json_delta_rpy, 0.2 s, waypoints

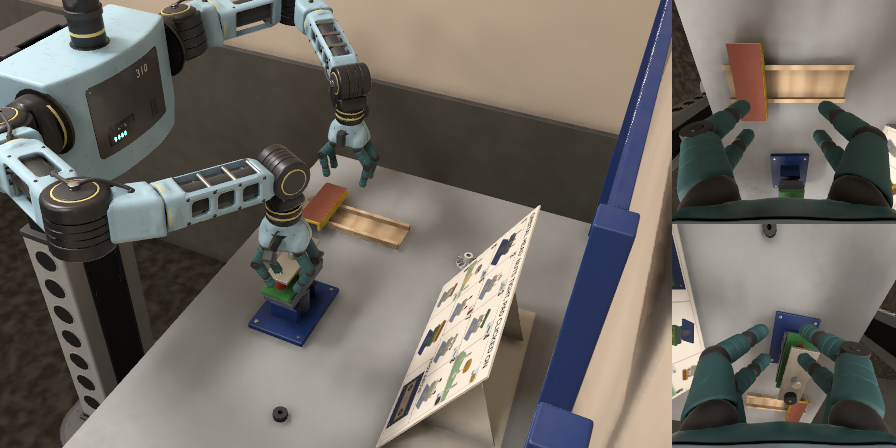R 493 -100 191, 0 0 -100, -98 -20 0, 31, tips 19 -24 131, 19 24 131, -19 24 131, -19 -24 131. L 435 288 150, 0 0 -100, 100 -1 0, 70, tips 19 43 131, 19 -43 131, -19 -43 131, -19 43 131. Base. Camera 942 -877 1035, -32 71 -63, 90 43 1

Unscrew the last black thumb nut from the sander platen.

{"right": {"position": {"x": -24.4, "y": 89.6, "z": 4.8}, "rotation": {"roll": -0.1, "pitch": 0.4, "yaw": -48.4}, "grip": 0.27, "index": {"index_x": 0.0, "index_y": -0.3, "index_z": -0.3}, "middle": {"middle_x": 0.0, "middle_y": 0.1, "middle_z": -0.1}, "ring": {"ring_x": 0.0, "ring_y": -0.1, "ring_z": -0.1}}, "left": {"position": {"x": 0.0, "y": 0.2, "z": -0.1}, "rotation": {"roll": 0.1, "pitch": 0.3, "yaw": 0.0}, "thumb": {"thumb_x": 0.0, "thumb_y": 0.6, "thumb_z": -0.1}, "index": {"index_x": 0.0, "index_y": -0.7, "index_z": -0.1}, "middle": {"middle_x": 0.0, "middle_y": -0.7, "middle_z": -0.1}, "ring": {"ring_x": 0.0, "ring_y": 0.3, "ring_z": 0.0}}, "base": {"forward": 0.0, "left": -0.1, "turn_left": 0.0}}
